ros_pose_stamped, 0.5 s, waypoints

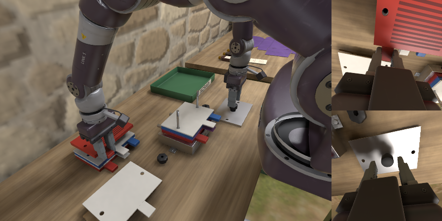R 295 -256 878, -1 0 -100, 1 -100 0, 50. L 520 224 896, -2 0 -100, 0 -100 0, 25. Base. Camera 109 478 1324, 49 -67 -56, -83 -55 -6
right_pose: {position: {x: 0.2947, y: -0.2559, z: 0.8782}, orientation: {x: -1.000, y: -0.003, z: 0.006, w: 0.001}}
right_gripper: {position: 0.0501}
left_pose: {position: {x: 0.5204, y: 0.2236, z: 0.8957}, orientation: {x: 1.000, y: 0.000, z: -0.009, w: 0.001}}
left_gripper: {position: 0.0254}
base: {forward: 0.0000, left: 0.0000, turn_left: 0.000}

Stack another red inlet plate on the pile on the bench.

right_pose: {position: {x: 0.2945, y: -0.2559, z: 0.8782}, orientation: {x: -1.000, y: -0.003, z: 0.005, w: 0.001}}
left_pose: {position: {x: 0.5204, y: 0.2235, z: 0.8681}, orientation: {x: 1.000, y: -0.001, z: -0.003, w: 0.002}}
left_gripper: {position: 0.0011}
base: {forward: 0.0001, left: 0.0000, turn_left: 0.000}
